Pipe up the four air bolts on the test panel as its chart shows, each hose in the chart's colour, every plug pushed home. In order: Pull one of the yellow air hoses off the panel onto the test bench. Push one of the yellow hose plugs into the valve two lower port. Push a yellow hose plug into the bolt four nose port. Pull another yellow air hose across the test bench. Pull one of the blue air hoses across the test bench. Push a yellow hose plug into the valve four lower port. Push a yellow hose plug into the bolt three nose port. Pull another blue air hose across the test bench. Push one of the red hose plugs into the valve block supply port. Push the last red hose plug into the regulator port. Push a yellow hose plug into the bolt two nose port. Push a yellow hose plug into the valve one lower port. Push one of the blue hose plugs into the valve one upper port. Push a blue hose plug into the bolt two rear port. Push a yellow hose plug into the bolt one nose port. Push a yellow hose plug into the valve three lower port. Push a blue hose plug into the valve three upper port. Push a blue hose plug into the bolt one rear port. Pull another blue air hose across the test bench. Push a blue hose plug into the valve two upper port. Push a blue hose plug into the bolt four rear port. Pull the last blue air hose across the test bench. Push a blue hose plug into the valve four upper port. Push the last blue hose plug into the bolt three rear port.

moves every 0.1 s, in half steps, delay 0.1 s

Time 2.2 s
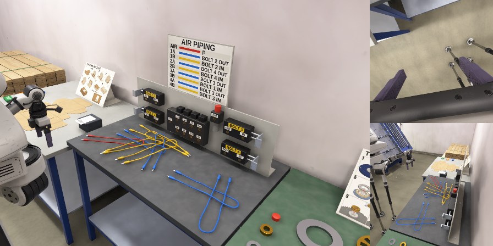C527 R343661515500600501572501430110e293643450

hold
B504501501
B514503503
B528506505
B541509508
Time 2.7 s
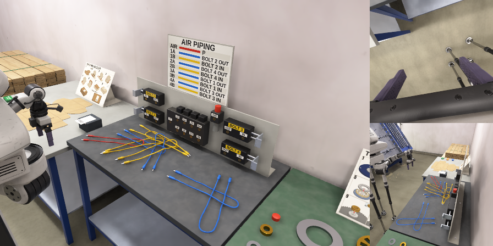C527 R344661518500600501572501431110e294643452

B551512510
B557514511
B559514511
B557513511
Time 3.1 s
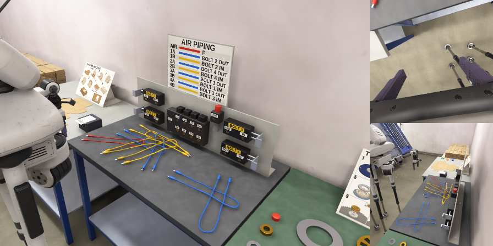C527 R351661539500600501574501433110e302643469

B551512510
B542510509
B530507506
B517504503
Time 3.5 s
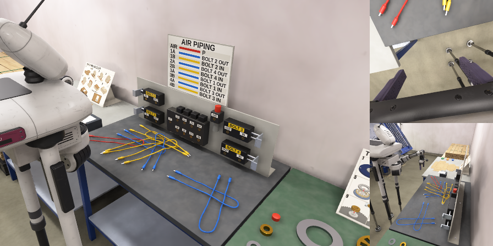C527 R358662558500600500576500435110e311643488

hold
hold
hold
hold
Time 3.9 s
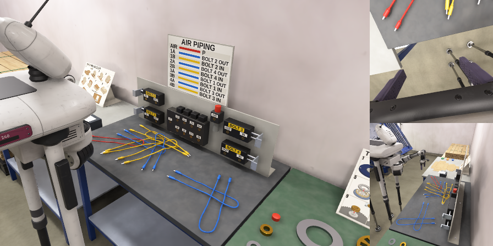C527 R358661560500600501576501435110e313643492

hold
hold
hold
R502500501
R512502508502500501500
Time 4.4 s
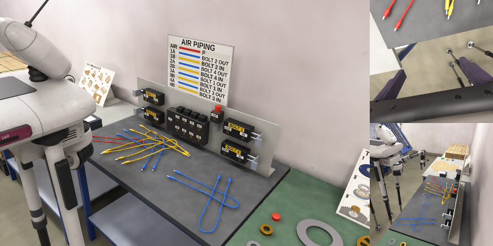C527 R358661560500600501576501435110e313643492

R533502520506498502500
R559504533512496505500e514488539
R585506542516494506500e521478552
R612508548520494504500e533476571
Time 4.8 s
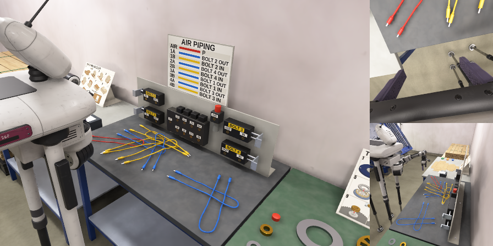C527 R365662564498600505577505437110e315641497

R635508549524494500500e541474578
R657508542528496495500e553474586
R675508528529498491500e561474588
R688506513529502485500e573464587
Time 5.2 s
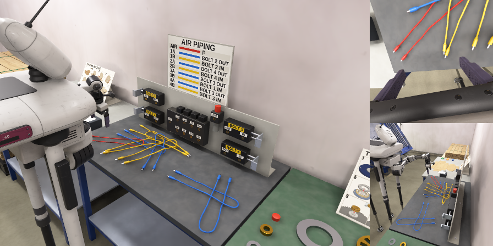C527 R394664574497598522580516442110e324636514

R692508493528504480500e578468581
R692506471524506476500e585470576
R681506454519508472500e585474566
R665504439514510472500e582474555
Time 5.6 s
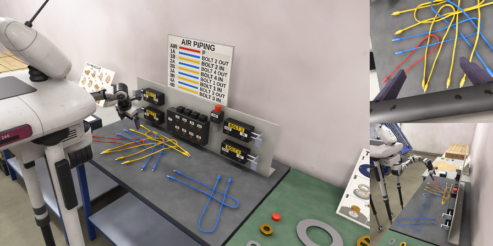C527 R435665573510591540581517444110e341628532

R641504432508512473500e577476543
R616504431504512477500e563482534
R588504439501510480500e551486523
R561502455500508484500e535492515
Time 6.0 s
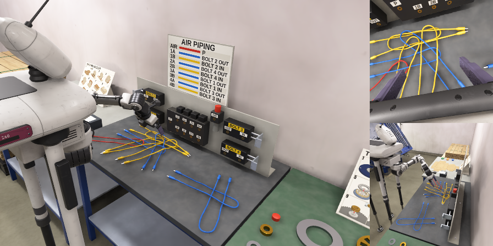C527 R466666559529584545579506438110e359623543

R534502474499506492500e518496507
R512500489e506498502
hold
hold
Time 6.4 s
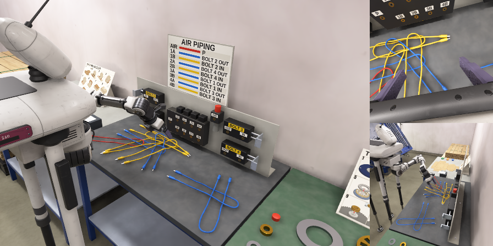C527 R474667552537582544576500435110e364621545

hold
R493506518497500500495
R484512539496502502481
R472518571493502505500
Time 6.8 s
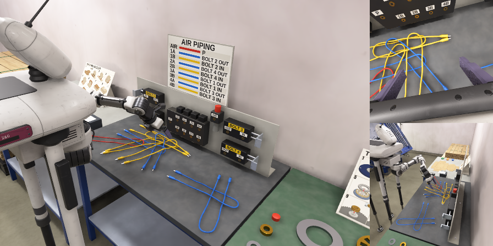C527 R473668555537583543576500435110e363622545

R461526596491502508467e468520488
R454532611489504509500e468520488
R451532617491504508476e480524493
R448532617492504509500e489528498
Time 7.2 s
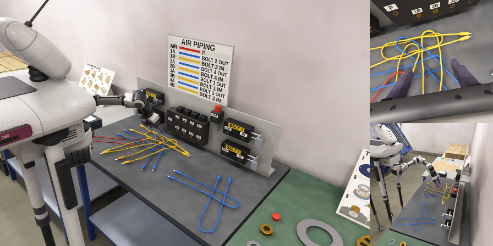C527 R465673576533587536574499433070e356627542

R447532616491504511483e502526504
R440532612491504511500e506518505
R435534608489504509485e512516508
R444534607492502509500e527516515
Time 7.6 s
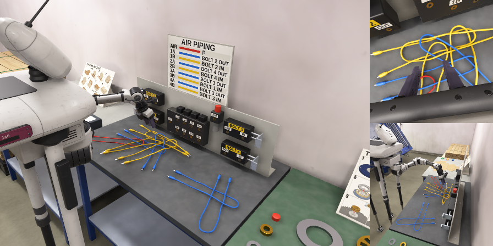C527 R452680601527592528572500431039e356632543

R459532608492502509493e546516524
R480538596493502508500
R497544577496502505500
R506540548
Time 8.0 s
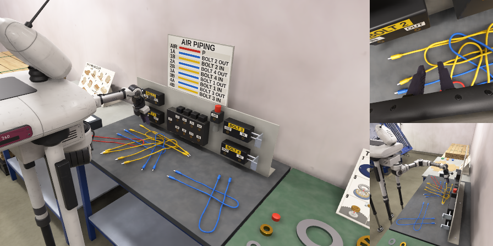C527 R445690624523595521571499429026e367638548

R507530522
R505514507
R502504501
hold
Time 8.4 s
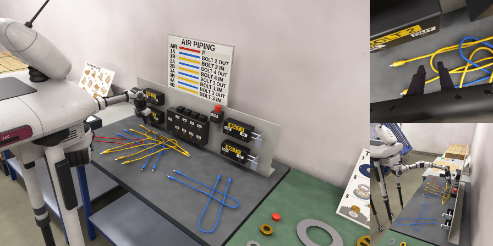C527 R446694627522595521571499429026e370640549

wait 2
R500508500
R500518500
R500534500502500501500
R499544502e500514500
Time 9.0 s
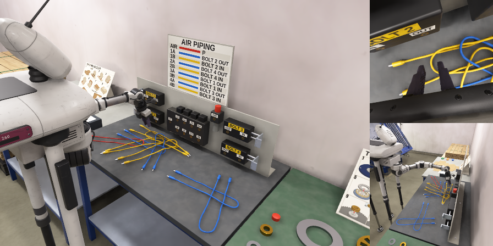C527 R446696627522595522571499429026e370642549

R500544503
R502540504
R505532504
R505526504
